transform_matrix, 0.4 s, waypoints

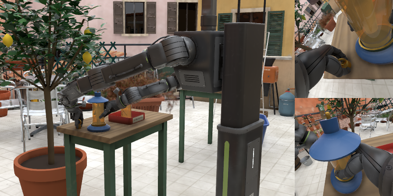R 566 159 72, 26 73 -63, 94 -34 0, 52, tips 13 8 104, 19 71 105, 4 73 105, -10 70 103, -24 69 92. L 654 219 16, 0 0 -100, -56 83 0, 21, tips 13 -23 104, 20 -56 105, 5 -57 105, -8 -34 53, -18 -33 47. Base. Camera -669 1188 448, 65 -74 -18, -75 -66 0
right matrix: 0.215 0.940 0.264 0.566 0.595 -0.341 0.728 0.159 0.774 0.001 -0.633 0.072; gripper: 0.052; thumb: 0.013 0.008 0.104; index: 0.019 0.071 0.105; middle: 0.004 0.073 0.105; ring: -0.010 0.070 0.103; little: -0.024 0.069 0.092
left matrix: -0.826 -0.564 -0.002 0.654 -0.564 0.826 -0.005 0.219 0.004 -0.003 -1.000 0.016; gripper: 0.021; thumb: 0.013 -0.023 0.104; index: 0.020 -0.056 0.105; middle: 0.005 -0.057 0.105; ring: -0.008 -0.034 0.053; little: -0.018 -0.033 0.047
base: 0.000 0.000 0.000

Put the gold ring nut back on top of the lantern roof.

right matrix: 0.218 0.940 0.264 0.567 0.595 -0.342 0.727 0.159 0.773 -0.001 -0.634 0.070; gripper: 0.037; thumb: 0.012 0.022 0.103; index: 0.018 0.063 0.105; middle: 0.003 0.068 0.104; ring: -0.010 0.069 0.103; little: -0.023 0.070 0.092
left matrix: -0.738 -0.675 0.001 0.654 -0.675 0.738 0.001 0.219 -0.002 0.000 -1.000 0.086; gripper: 0.006; thumb: 0.013 -0.033 0.102; index: 0.019 -0.052 0.104; middle: 0.005 -0.050 0.103; ring: -0.008 -0.034 0.050; little: -0.017 -0.033 0.045
